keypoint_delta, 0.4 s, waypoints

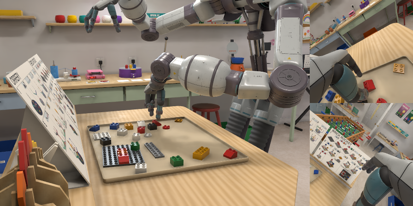R -247 -38 1478, 0 100 0, -90 0 -43, 119, tips 21 -14 152, 30 130 154, 6 130 155. L -3 332 1258, -1 100 -1, 47 0 -88, 23, tips 21 -28 153, 22 -89 154, 9 -54 92. Camera 390, 0 22 98, 100 1 0

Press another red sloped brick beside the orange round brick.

R500500500t500500500i500500500m500500500 L503501499497500505506500499t500500500i500500500m500500500
